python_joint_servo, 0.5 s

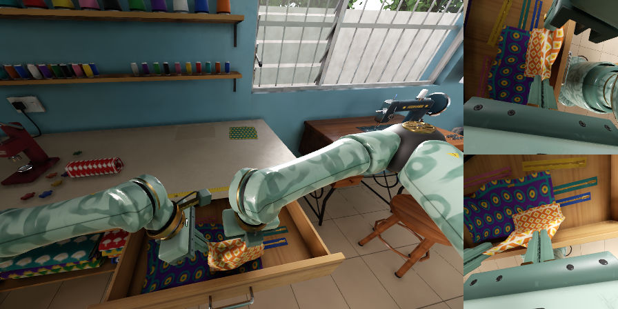R joints 110 30 -99 130 110 -101 133, 415 -85 187, 18 0 -98, 0 -100 0, 2. L joints 88 35 -80 126 104 -87 25, 411 21 185, 1 -43 -90, -100 -1 0, 2. Torso joints 197. Base. Head -10 35. Camera 219 -15 587, 81 -14 -57, -17 -98 0
right.servo_j([1.919, 0.516, -1.736, 2.269, 1.913, -1.763, 2.314])
right.gripper.move(0.002)
left.servo_j([1.532, 0.604, -1.392, 2.194, 1.813, -1.519, 0.433])
left.gripper.move(0.002)
torso.move(0.197)
base.move(0.000, 0.000, 0.000)
head.move(-0.174, 0.612)

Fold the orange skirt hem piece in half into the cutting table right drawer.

right.servo_j([1.953, 0.521, -1.715, 2.240, 1.966, -1.770, 2.279])
left.servo_j([1.555, 0.597, -1.354, 2.165, 1.877, -1.555, 0.423])
left.gripper.move(0.000)
head.move(-0.176, 0.612)
